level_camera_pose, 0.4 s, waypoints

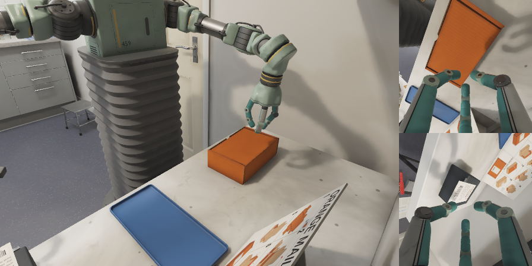R -466 398 334, 59 55 -58, 39 -83 -39, 38, tips 0 -27 147, 23 13 146, -23 13 146. L 187 366 694, -10 99 9, 95 7 32, 23, tips 0 19 146, 17 -10 146, -17 -10 146. Base. Camera 538, -1 49 87, 100 1 0
R383600333559555442539417461038t500500500i500500500m500500500 L547591423490599509595507532023t500500500i500500500m500500500 B500500500

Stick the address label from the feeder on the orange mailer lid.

R386613330568531434522405478038
